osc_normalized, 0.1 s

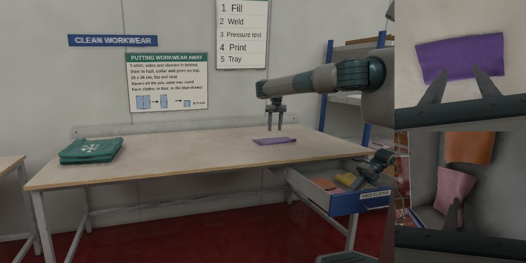R 182 56 676, -1 71 -70, 0 -70 -71, 10. L 732 162 892, 0 1 -100, 0 -100 -1, 62. Base. Camera -725 997 1285, 95 -19 -24, -20 -98 -2

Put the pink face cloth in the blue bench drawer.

[0.000, 0.002, 0.002, 0.005, 0.006, 0.000, 0.89, 0.000, 0.000, 0.000, 0.000, 0.000, 0.000, 0.04, 0.000, 0.000, 0.000]
